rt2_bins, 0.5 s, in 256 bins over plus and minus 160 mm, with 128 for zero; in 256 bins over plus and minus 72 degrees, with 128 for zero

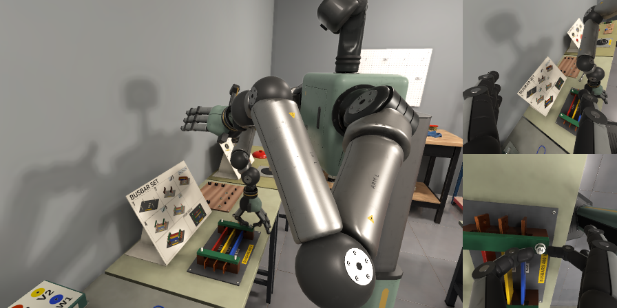R 287 -210 902, -3 0 -100, -98 18 3, 18, tips 0 -17 126, 23 79 145, 0 18 129, -23 77 145. L 434 47 1382, 37 -85 -37, -88 -21 -42, 126, tips 0 76 145, 23 -74 147, 0 -74 147, -23 -74 147. Base. Camera 395 782 1548, -2 -95 -31, -100 2 1

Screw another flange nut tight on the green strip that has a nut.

0 129 127 150 128 128 128 210 128 127 129 128 145 118 128 128 129 128 145 118 128 128 128 128 128 128 0 128 128 128 128 128 128 128 128 128 128 128 128 128 128 128
